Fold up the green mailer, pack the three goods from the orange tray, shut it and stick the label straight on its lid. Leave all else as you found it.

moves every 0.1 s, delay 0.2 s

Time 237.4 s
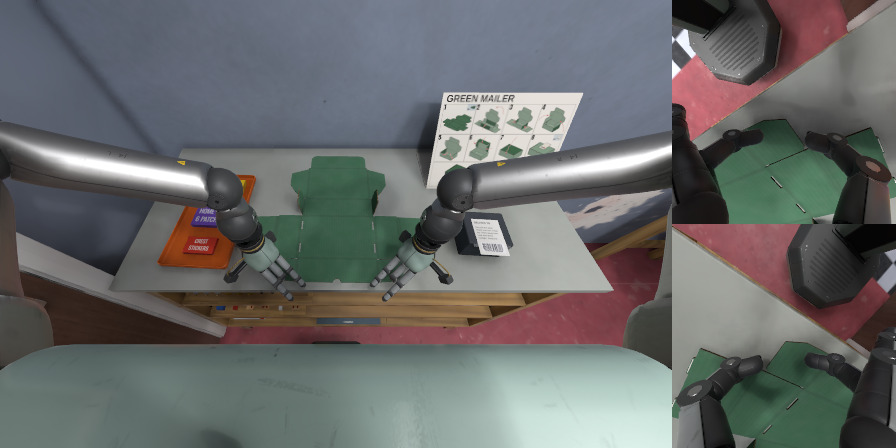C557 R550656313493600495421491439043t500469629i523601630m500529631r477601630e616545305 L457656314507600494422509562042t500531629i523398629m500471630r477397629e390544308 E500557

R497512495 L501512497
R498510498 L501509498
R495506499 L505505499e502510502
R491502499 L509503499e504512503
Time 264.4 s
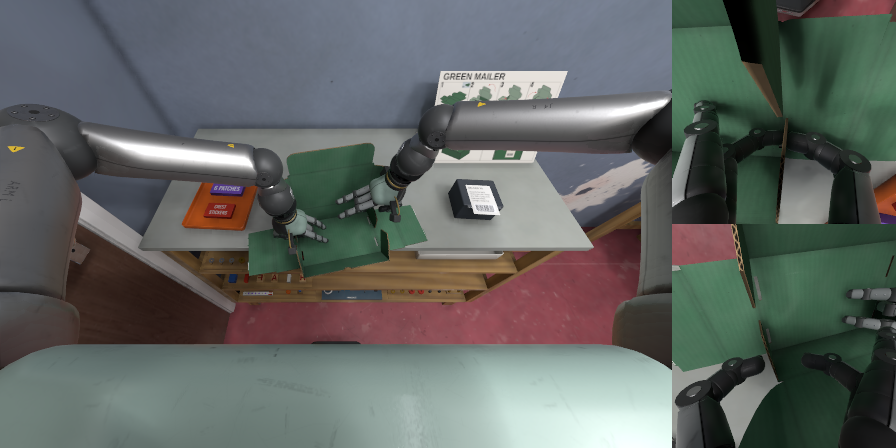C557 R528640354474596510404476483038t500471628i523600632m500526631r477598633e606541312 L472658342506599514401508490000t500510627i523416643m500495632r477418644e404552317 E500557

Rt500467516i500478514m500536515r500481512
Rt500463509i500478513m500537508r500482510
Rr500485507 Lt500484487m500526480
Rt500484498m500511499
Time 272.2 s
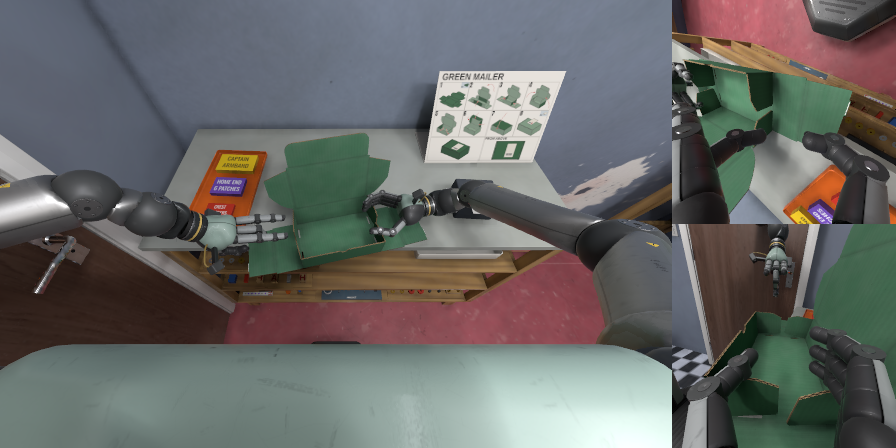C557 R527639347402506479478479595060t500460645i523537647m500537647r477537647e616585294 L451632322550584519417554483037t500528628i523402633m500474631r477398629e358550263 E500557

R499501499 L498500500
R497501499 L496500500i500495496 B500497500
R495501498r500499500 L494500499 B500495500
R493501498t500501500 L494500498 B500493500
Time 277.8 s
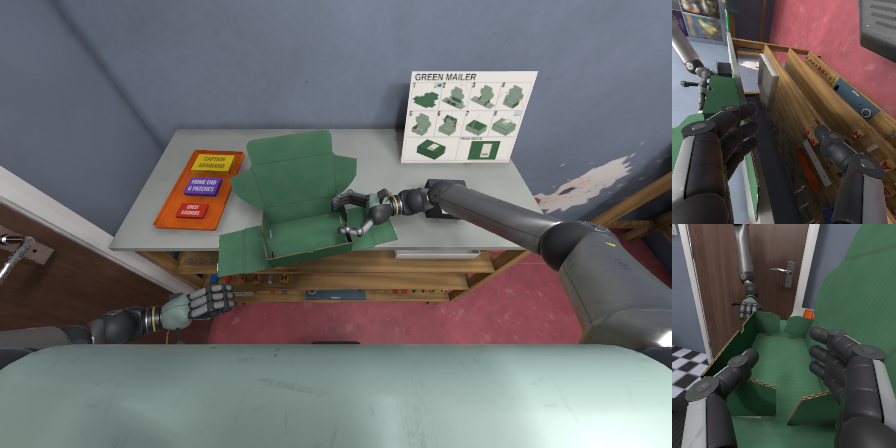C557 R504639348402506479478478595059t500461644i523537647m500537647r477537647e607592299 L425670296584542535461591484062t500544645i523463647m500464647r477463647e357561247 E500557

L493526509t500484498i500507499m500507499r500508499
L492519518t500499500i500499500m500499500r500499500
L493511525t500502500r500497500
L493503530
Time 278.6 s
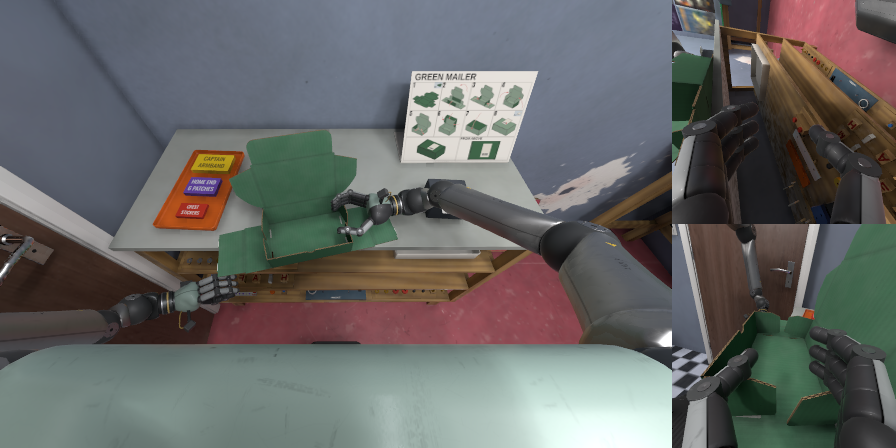C557 R504639348402506479478478595060t500460645i523537647m500537647r477537647e608592298 L418684311584542535461591484058t500539645i523463647m500463647r477463647e362577259 E500557

L496498521
Rt500500499 L499499508
hold
hold
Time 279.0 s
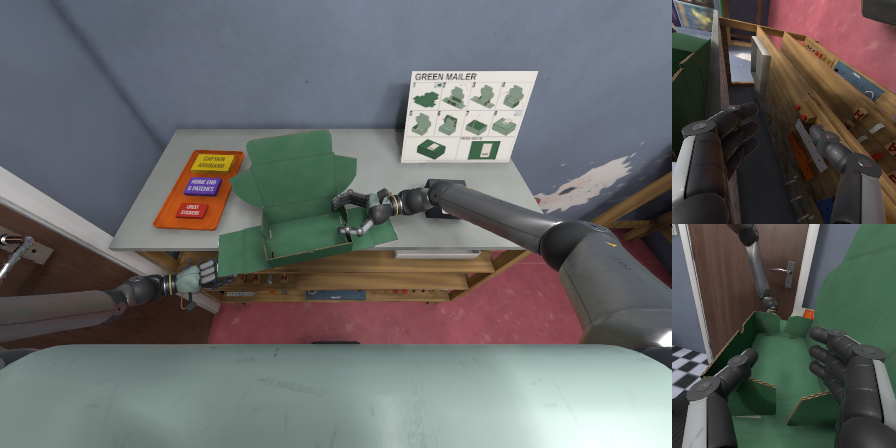C557 R504639348402506479478478595060t500460645i523537647m500537647r477537647e608592298 L416684322584542535461591484059t500539645i523462647m500463647r477463647e364579263 E500557

Rt500499500
Rt500500501i500499500m500499500
Rt500502500 L500499500
R502505498t500508499i500496499m500496499r500496499
R501505498499500500500t500519496i500490499m500490499r500490499
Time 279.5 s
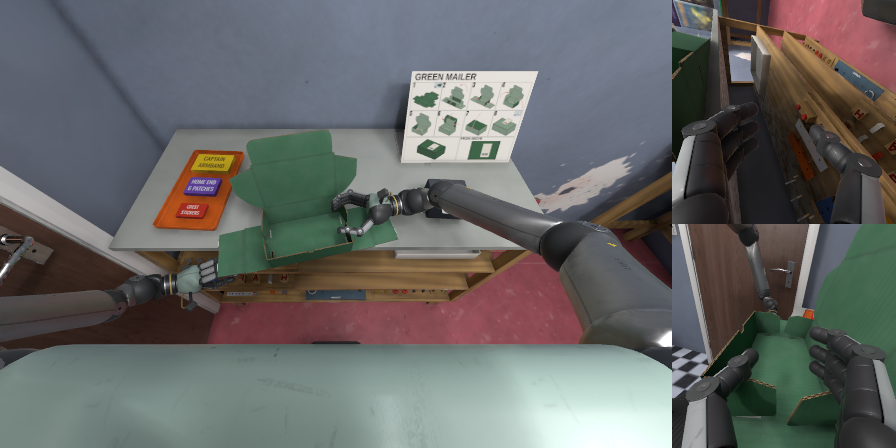C557 R504639348402506479478478595058t500461645i523537647m500537647r477537647e608592298 L416684322584542535461591484059t500539645i523462647m500463647r477463647e365579263 E500557

R501506498498500500500t500528492i500484498m500484498r500484498
Rt500529490i500483497m500483497r500482497
R501505498498500500500t500518494r500486497
R501505498t500502501i500497500m500497500r500495500
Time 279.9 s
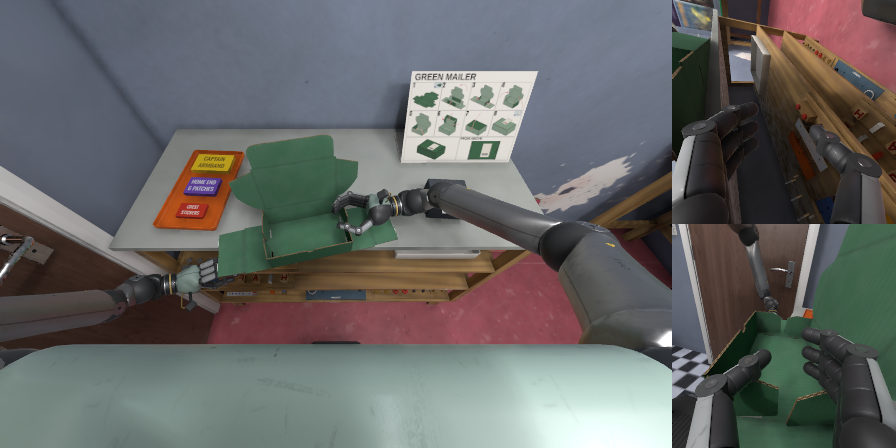C557 R504640347402506479478478595027t500481641i523525645m500525645r477527645e607592298 L416684322584542535461591484059t500539645i523462647m500463647r477463647e365579263 E500557

Rt500490506i500504502m500504502r500503502
Rt500486506i500507502m500507502r500506502
Rt500486505i500507502m500507502r500507502
Rt500488503i500506501m500506501r500506501
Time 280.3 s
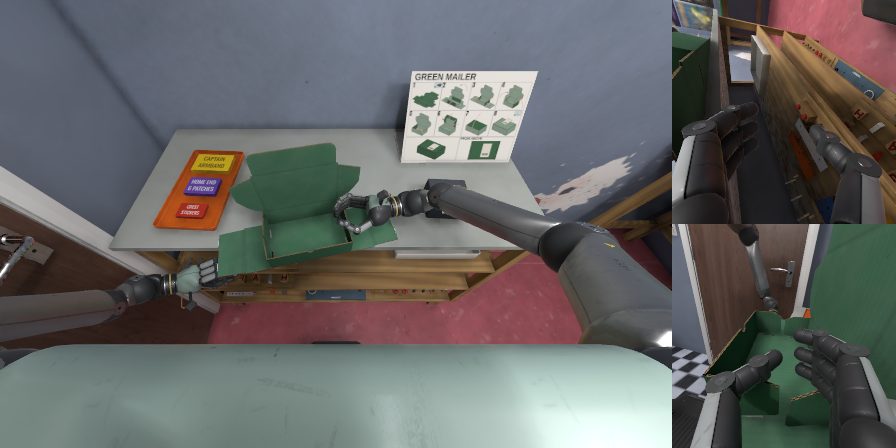C557 R504640347402506479478479595016t500487640i523521645m500521645r477521645e607593298 L416684322584542535461591484059t500539645i523462647m500463647r477463647e365579263 E500557

Rt500490503
Rm500503500
Rt500492501i500502500r500502500
hold
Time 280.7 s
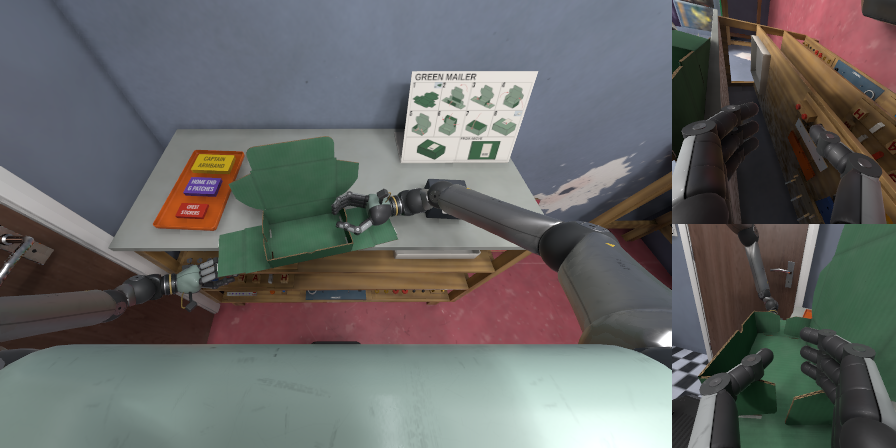C557 R504640348402506479478479595032t500478644i523527646m500527646r477527646e607592298 L416684322584542535461591484059t500539645i523462647m500463647r477463647e365579263 E500557

Rm500501500
Rt500494501
Ri500501500
R502507498500500500500
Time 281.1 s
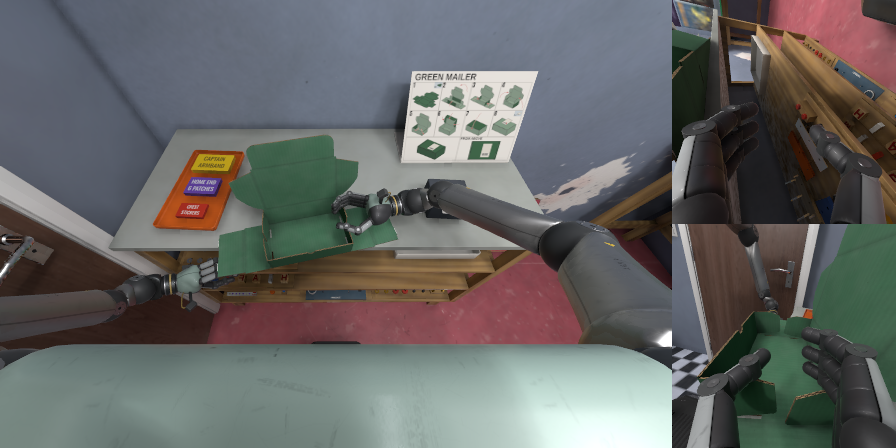C557 R504639348402506479478479595036t500475644i523529646m500529646r477529646e607592299 L416684322584542535461591484059t500539645i523462647m500463647r477463647e365579263 E500557

R502507498501500500500m500501500
R502508498501500501500
R502508498501500501500
R502508498502500501500
hold
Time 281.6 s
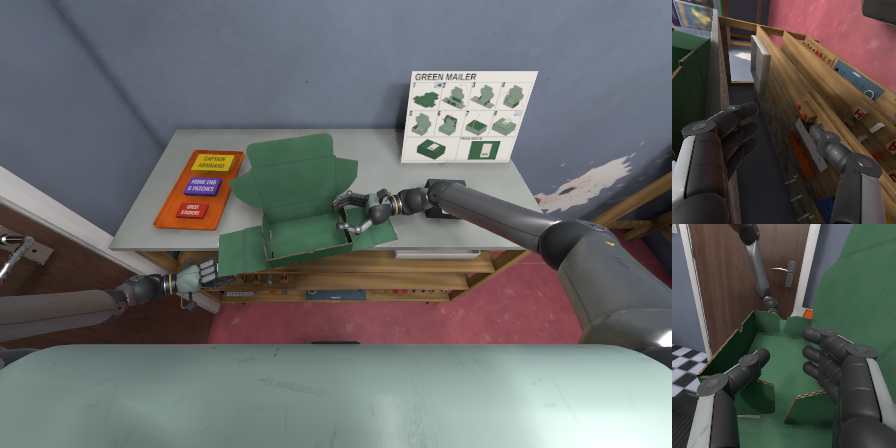C557 R504639348402506479478477595037t500474644i523529646m500529646r477529646e607592299 L416684322584542535461591484059t500539645i523462647m500463647r477463647e365579263 E500557

R502509497
R502508496500501500500
R502508496t500494500
hold
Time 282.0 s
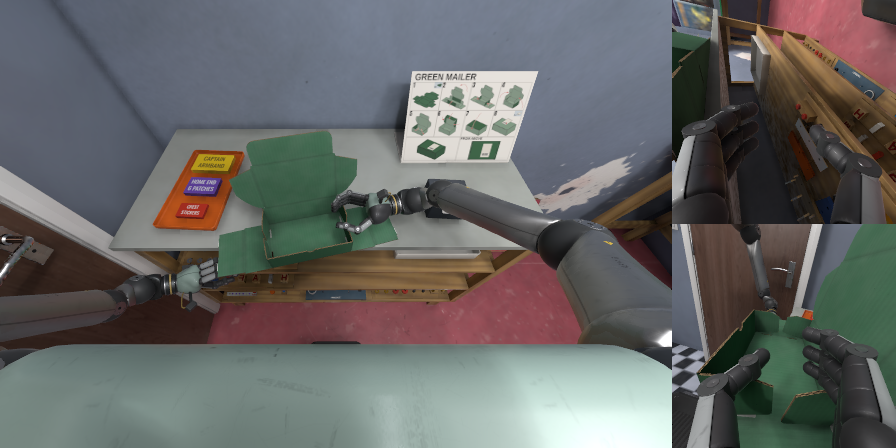C557 R504640348402506479478474594037t500475644i523529646m500529646r477530646e607592299 L416684322584542535461591484059t500539645i523462647m500463647r477463647e365579263 E500557

hold
Rt500498501i500497500m500497500r500496500
R503508495t500502500i500495500m500495500r500495500
R503508494t500505499i500494499m500494499r500493499
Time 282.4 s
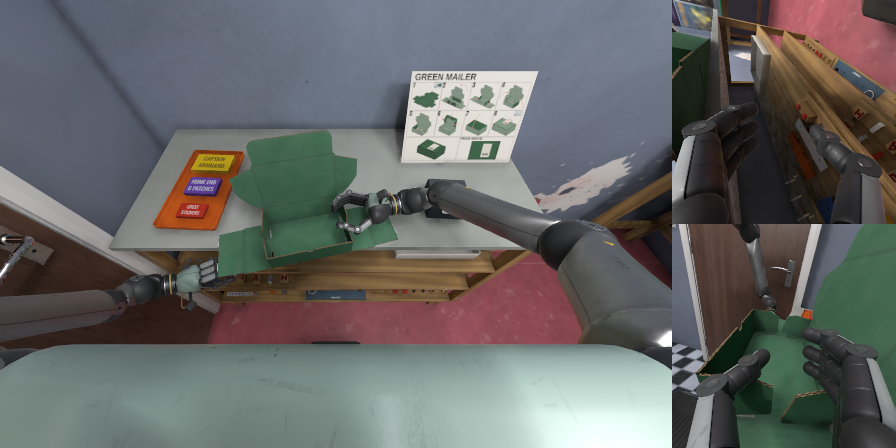C557 R504640349402507480479474594037t500475643i523529646m500529646r477530646e607592299 L416684322584542535461591484059t500539645i523462647m500463647r477463647e365579263 E500557

Rt500502500i500496500m500496500r500495500
Rt500497501i500499500m500499500r500497500
Rt500494501i500501500r500499500
Rt500493502i500502500m500502500
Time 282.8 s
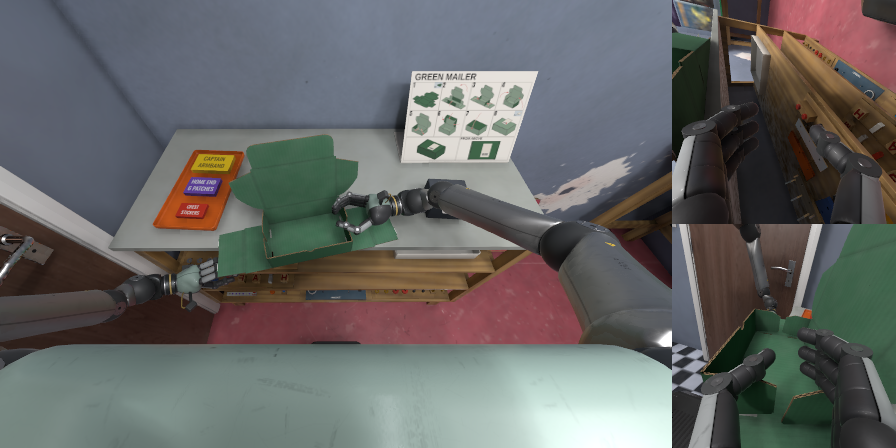C557 R504640348402507480479474594025t500481642i523524646m500524646r477526646e607592298 L416684322584542535461591484059t500539645i523462647m500463647r477463647e365579263 E500557

Rt500493502r500501500
Rt500492502 L502497500500501500500
L504484502500507500500e498486509
R502507496i500501500 L506469504500513501500
L507461505500512502500
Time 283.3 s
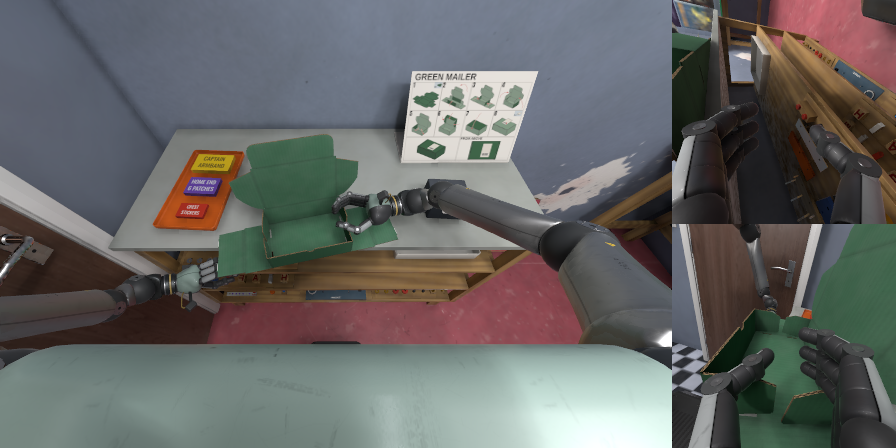C557 R504640348402507480479474594029t500479643i523525646m500526646r477527646e607592298 L416683322584542535461591484059t500539645i523462647m500463647r477463647e365579263 E500557

L507458503499508503500e489468490
L508457501498504504500e488471479
Rt500494501 L510456501498502505500e490473478
Rm500501500 L514456502498501507500
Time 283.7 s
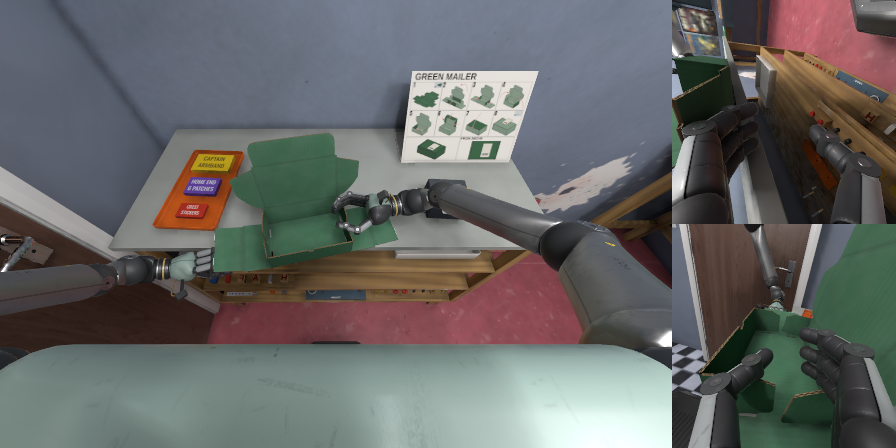C557 R504640348402507480479474594030t500478644i523526646m500526646r477527646e607592298 L419669324587544522457590490059t500539645i523462647m500463647r477462647e361566263 E500557

L518459503498501508500
L523464504498501507500
L529468506498500505500
L535476507499500503500
